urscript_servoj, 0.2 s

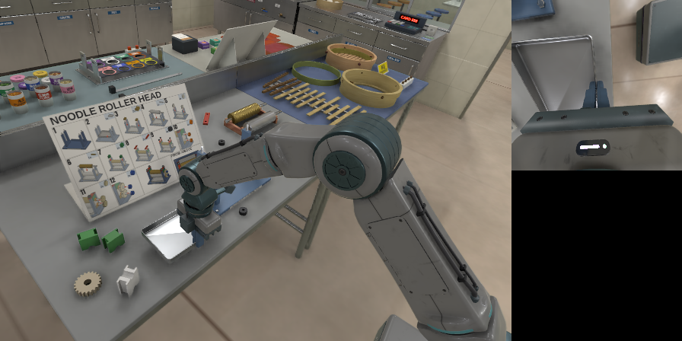R joints 0 43 1 88 -1 48 -82, 637 7 54, 1 0 -100, -99 11 0, 2. Torso joints 481. Base. Camera 282 376 717, 40 -67 -63, -80 -59 12
servoj([0.0069, 0.7589, 0.0253, 1.5387, -0.0188, 0.8385, -1.4337])
rq_move(250)
set_torso([0.481])
set_base([0.000, 0.000, 0.0000])

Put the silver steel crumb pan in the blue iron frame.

servoj([-0.0171, 0.6519, 0.0274, 1.6276, -0.0209, 0.8525, -1.4315])
rq_move(255)
